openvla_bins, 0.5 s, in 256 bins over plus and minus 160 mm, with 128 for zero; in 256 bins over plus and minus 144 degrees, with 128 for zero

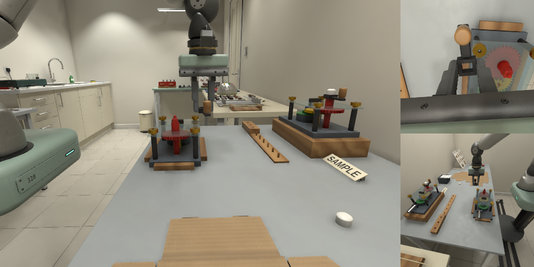R 8 -67 517, 2 96 28, -99 6 -16, 25. Base. Camera 1029, -1 -96 -28

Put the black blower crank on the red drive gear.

73 128 147 128 134 130 0 128 128 128
